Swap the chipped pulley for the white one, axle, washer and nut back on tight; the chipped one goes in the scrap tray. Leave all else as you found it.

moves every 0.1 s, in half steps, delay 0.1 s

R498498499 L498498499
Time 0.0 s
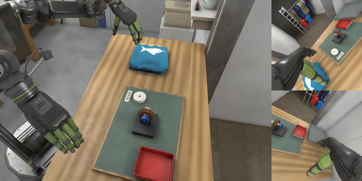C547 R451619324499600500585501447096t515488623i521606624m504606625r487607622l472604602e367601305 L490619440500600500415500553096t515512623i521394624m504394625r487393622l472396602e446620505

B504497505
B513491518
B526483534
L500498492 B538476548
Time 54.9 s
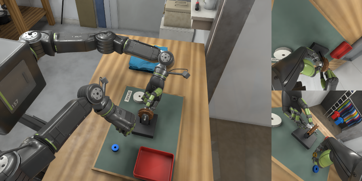C547 R489668353498599488600501490008t515530624i516561625m507545563r490543556l478542551e427615294 L513660375450500414498400501015t516467624i524437625m506438624r490457556l478458551e466632451

R472536504478494500500
R486534501490498501500
R492522499
hold
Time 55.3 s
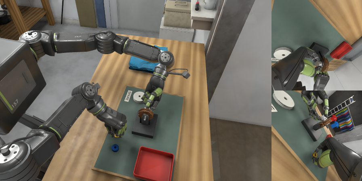C547 R483675353499595469600499495008t515530624i516561625m507545563r490543556l478542551e430615299 L513660375450500414498400501015t516467624i524437625m506438624r490457556l478458551e466632450

Lt498485495i498510497
hold
hold
hold
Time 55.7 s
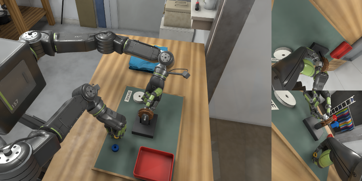C547 R482677353499595469600500495008t515531624i515561625m507545563r490543556l478542551e430616299 L513660375450500414498400501015t515467624i524438625m506438624r490457556l478458551e466632450

hold
hold
R498500498
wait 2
R496502500t502512497i502488496
R496504500t502511497i502489496
Rt501504499i501496499
Rt500499500i500501500
Rt500496500i500503500
Rt500496500i500504500
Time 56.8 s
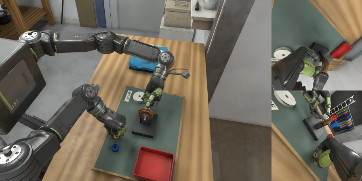C547 R482677353499595469600500495008t515530624i516561625m507545563r490543556l478542551e430616299 L513660375450500414498400501015t515467624i524438625m506438624r490457556l478458551e466632450

hold
R498498500t500492501i499509501m500500502r500499501l500499501
R500478498502500500500t501477501i500525501r501497503 L495498508499500492500
R502456498508502499500t500468500i500535499m500498507r500498506l501498505 L499496518497500486500
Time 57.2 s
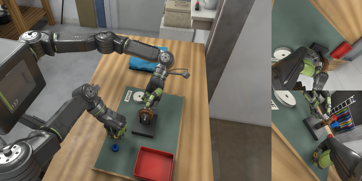C547 R482677353498595469600500495013t515527623i515564625m507545563r490542556l478541551e430616299 L513660375450500414498400501015t515467624i524438625m506438624r490457556l478458551e466632450

R510456497524506500500t500481500i500520499m500498508r500499504l501499504 L502496528495502482500
R520468497540510501500t500494500i500505500m499499507r500500503l501498504 L504496534493502479500t500484495
R531478494554514502500t500502500i500497501m499501504r500500502l501499503 L505496536494500477500
R535482492562514501500m500501502r500500502 L505496536494500475500
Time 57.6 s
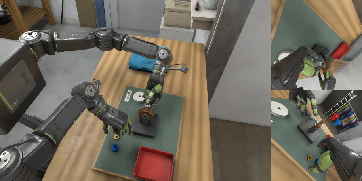C547 R485670354497599486600501491053t515500624i515594625m507543572r490540561l479539556e427615294 L514660380450503414486401504015t515468624i524438625m506438625r490457556l478458551e465632458

R535484492566516501500r500500502 L507498537494500475500
R535484493566516501500m500500501r500500502l500500501 L507496539494500477500
R534484494566516501500r500500502l500500501 L504494548495500486500
R532486494564516501500r500500502 L499496562t502484494i498508497
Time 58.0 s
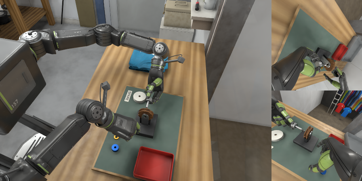C547 R493666354497594535598510481050t515502624i515591626m506544574r490540564l479538558e420625283 L516660389451508413469405509015t514468624i523439625m506438624r490457556l478458551e462633467

R532488496564516501500l500501501 L498494580
R532490496564516501500 L499492596e481490539
R532490496564516501500 L500492604
R530492500560516500500 L500490606
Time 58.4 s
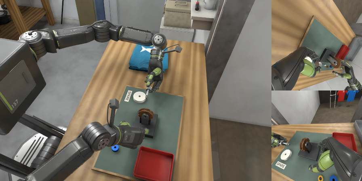C547 R501663355504566575595521477050t515502624i515591626m506544574r490540566l479539559e415637278 L517659406451508413467406510015t514468623i523438625m506438624r490457556l478458551e458632476

R525494508550512500500 L500492606
R521498518538510499500 L498494604t503484495
R516500531522506500500 L497494594
R511502537e520500522 L498492584
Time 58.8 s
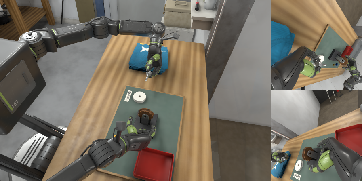C547 R508661357512533593593530477050t515502624i515591626m506544574r490540566l479539560e414648279 L517658430451508413468406510015t514468623i523438625m506438624r490457556l478458551e455632481

R504500524502500500500e513496513 L499494562
R500498506 L499496542
L497494520
hold
